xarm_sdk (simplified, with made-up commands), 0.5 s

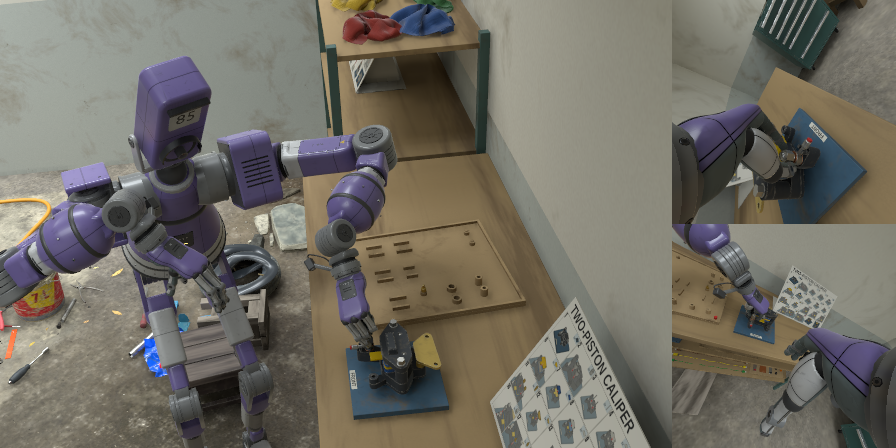R 481 -54 1089, 0 1 -100, 67 74 0, 96, tips 15 -12 123, 21 106 124, 4 106 125, -13 107 122. L 572 265 914, 22 33 -92, -88 47 -4, 10, tips 16 -28 124, 15 -66 126, 6 -42 69, -10 -40 62. Base. Camera 1690 -211 2014, -78 30 -55, 40 91 -7
right.set_servo_cartesian([481.3, -54.1, 1089.1, 179.7, -0.2, 137.6])
right.set_gripper_position(850)
right.move_thumb(15.0, -12.0, 123.1)
right.move_index(21.1, 105.6, 124.2)
right.move_middle(4.0, 106.3, 125.3)
right.move_ring(-12.5, 106.7, 121.6)
left.set_servo_cartesian([572.5, 264.8, 913.6, -177.5, 23.4, -117.0])
left.set_gripper_position(92)
left.move_thumb(15.6, -28.5, 124.2)
left.move_index(14.9, -65.7, 125.6)
left.move_middle(6.3, -42.1, 69.0)
left.move_ring(-9.8, -40.1, 62.4)
base.move(0.0, 0.0, 0.0)

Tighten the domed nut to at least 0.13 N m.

right.set_servo_cartesian([481.4, -54.5, 1089.2, 179.7, -0.2, 137.6])
left.set_servo_cartesian([575.4, 264.0, 913.9, -177.2, 24.2, -67.2])
left.set_gripper_position(94)
left.move_thumb(15.4, -28.2, 124.2)
left.move_index(14.7, -65.0, 125.6)
left.move_middle(6.4, -43.7, 74.2)
left.move_ring(-9.8, -39.9, 65.7)
